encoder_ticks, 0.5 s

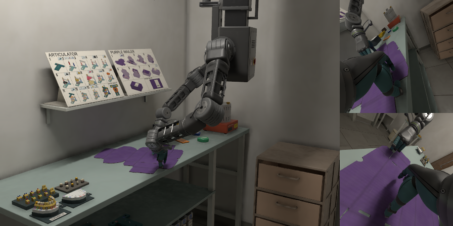R joints 53 20 -102 77 76 -25 -43, 428 40 34, 17 0 -99, -9 100 -2, 72, tips 15 -12 123, 15 105 124, 6 44 74, -10 40 66. L joints -9 43 -28 92 -93 53 90, 318 224 14, 2 -14 -99, -9 99 -14, 20, tips 16 -22 106, 17 -72 108, 6 -44 74, -10 -40 66. Torso joints 588. Base. Camera -300 1972 671, 31 -93 -20, -95 -32 0
2653,2276,883,2920,2915,1761,1558,72,15,-12,123,15,105,124,6,44,74,-10,40,66,1951,2538,1735,3090,993,2648,3072,20,16,-22,106,17,-72,108,6,-44,74,-10,-40,66,588,0,0,2048

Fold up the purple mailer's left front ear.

2626,2248,886,2861,2948,1777,1502,72,15,-12,123,15,106,124,7,44,75,-10,40,67,1952,2538,1735,3090,993,2648,3072,21,16,-22,106,16,-71,108,6,-44,75,-10,-40,66,588,0,0,2048
